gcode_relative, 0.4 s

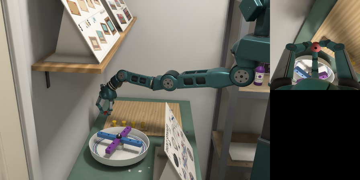R 730 231 115, 11 9 -99, -77 -62 -14, 25, tips 0 -19 152, 19 11 152, -19 11 152. Base. Camera -344 1258 869, 59 -71 -39, -76 -65 1

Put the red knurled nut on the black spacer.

G91 G1 X-0.3 Y-0.8 Z29.3 A0.0 B0.0 C0.0 S10.5
